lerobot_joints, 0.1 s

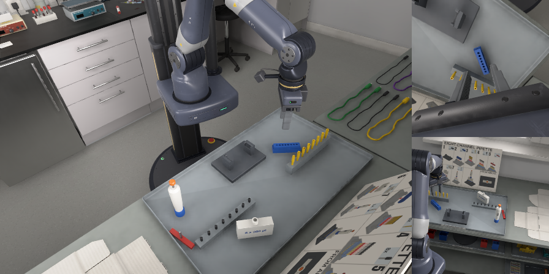R joints -19 31 85 0 65 -42, 488 144 134, -1 -1 -100, -88 48 0, 40. Torso joints 429. Base. Camera 990 -292 669, -69 25 -68, 41 91 -8
{"j1.pos": -18.6, "j2.pos": 31.2, "j3.pos": 84.7, "j4.pos": -0.4, "j5.pos": 64.5, "j6.pos": -42.4, "grip.pos": 36, "t1.pos": 429.4, "forward.pos": 0.0, "left.pos": 0.0, "turn_left.pos": 0.0}

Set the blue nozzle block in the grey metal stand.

{"j1.pos": -19.5, "j2.pos": 35.0, "j3.pos": 84.9, "j4.pos": 0.2, "j5.pos": 60.5, "j6.pos": -44.6, "grip.pos": 36, "t1.pos": 429.5, "forward.pos": 0.0, "left.pos": 0.0, "turn_left.pos": 0.0}
